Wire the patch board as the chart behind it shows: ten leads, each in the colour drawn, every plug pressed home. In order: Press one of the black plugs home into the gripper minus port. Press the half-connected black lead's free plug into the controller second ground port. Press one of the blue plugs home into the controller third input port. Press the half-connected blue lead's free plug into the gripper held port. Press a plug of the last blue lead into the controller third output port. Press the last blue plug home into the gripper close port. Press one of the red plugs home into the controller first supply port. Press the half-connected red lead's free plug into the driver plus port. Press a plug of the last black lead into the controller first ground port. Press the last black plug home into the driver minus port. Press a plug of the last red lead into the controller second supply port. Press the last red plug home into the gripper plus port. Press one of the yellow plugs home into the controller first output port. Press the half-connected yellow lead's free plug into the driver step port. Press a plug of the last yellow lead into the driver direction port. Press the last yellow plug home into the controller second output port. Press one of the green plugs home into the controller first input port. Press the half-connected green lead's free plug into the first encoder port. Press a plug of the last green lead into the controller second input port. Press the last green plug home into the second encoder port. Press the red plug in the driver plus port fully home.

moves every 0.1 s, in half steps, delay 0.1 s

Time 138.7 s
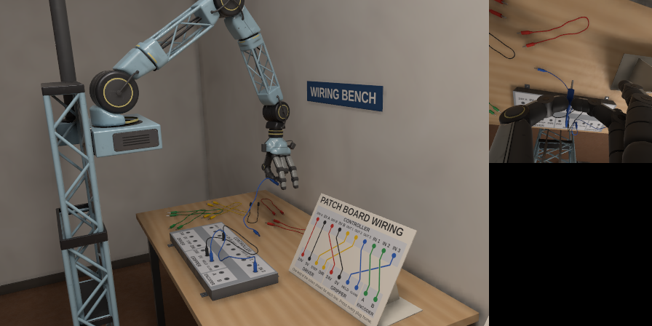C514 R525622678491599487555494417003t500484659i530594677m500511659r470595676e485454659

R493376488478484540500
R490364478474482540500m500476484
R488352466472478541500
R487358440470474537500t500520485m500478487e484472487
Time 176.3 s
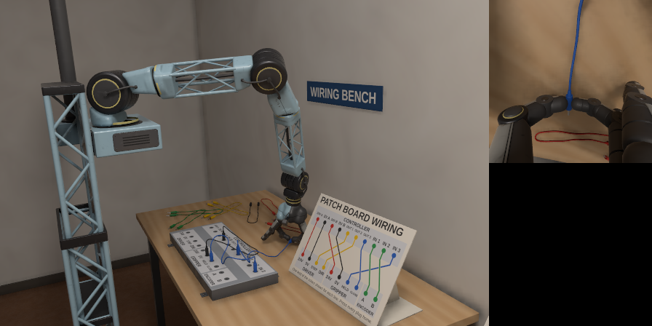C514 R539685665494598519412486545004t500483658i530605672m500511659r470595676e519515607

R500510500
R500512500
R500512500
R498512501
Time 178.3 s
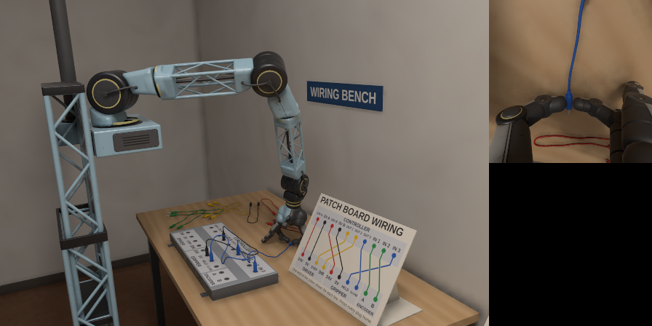C514 R539687665494598519412486545010t500481658i530605672m500515659r470601673e519517607

Ri500511492r500514489
R500498500i500505496r500511491
R500488500i500505496r500507494
R500476500i500506495
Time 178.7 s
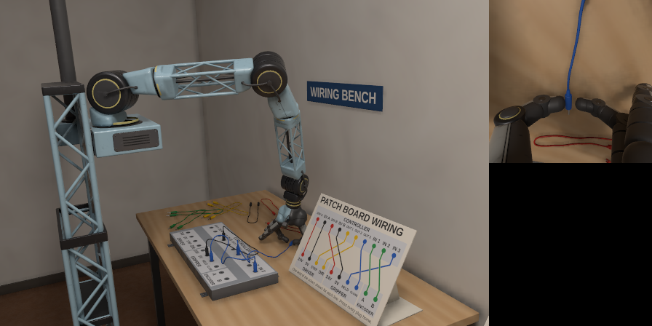C514 R539687665494598519412486545015t500479658i530617663m500518660r470621660e519517607

R500468500i500506494
R502466499
R500478500i500503497
Ri500503497
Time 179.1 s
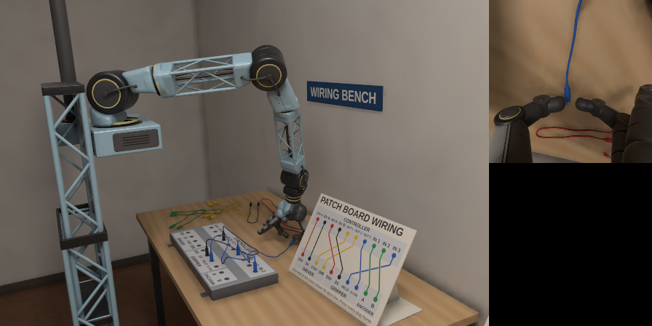C514 R539681665494598519412486545016t500479658i530620661m500518660r470624657e518510606

Ri500503497
Ri500503497
Ri500503497
Ri500503497
R501496502i500503497
R501480502498504501500i500507494
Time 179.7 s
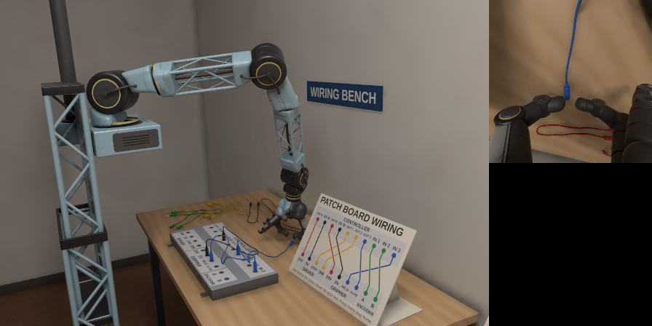C514 R539680665494598519412486545016t500479658i530618663m500518660r470624657e518510606

R500460500496512502500
R499440498494526502500i500508493
R499432498496540502500i500503497
R499448498505554496500
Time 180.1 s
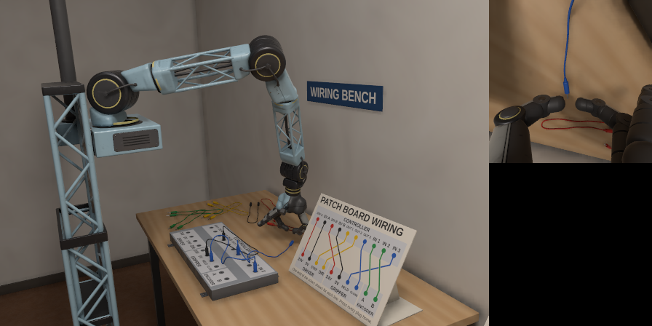C514 R539673665495598517417486554016t500479658i530624658m500518660r470624657e517502609

R497470497512564488500
R495486498516560482500e475450609
R497488499515552478500e473464614
R497492497511548476500e472482617
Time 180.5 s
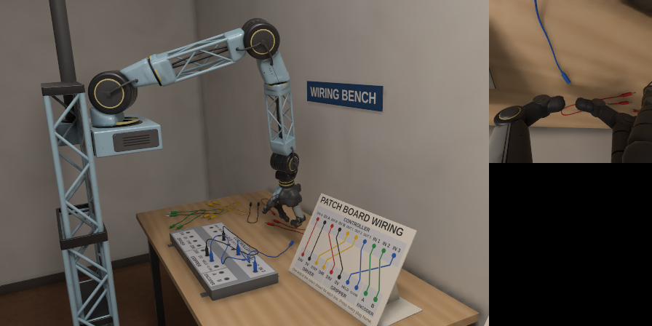C514 R539665665511597524445486583016t500479658i530625657m500518660r470624657e513488624

R498494494508548473500e470498622
R497496497507548471500
R496496500504550470500
R496498500502552469500
